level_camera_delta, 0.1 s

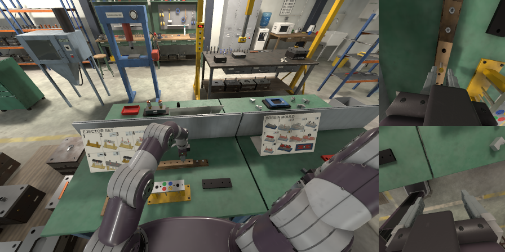R 492 602 223, 0 100 0, 100 0 2, 94. L -43 758 498, 0 100 0, 9 0 -100, 27. Base. Camera 860, 0 69 72, 100 0 0

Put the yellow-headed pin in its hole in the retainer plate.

R500500500 L500513501501500500500 B500500500
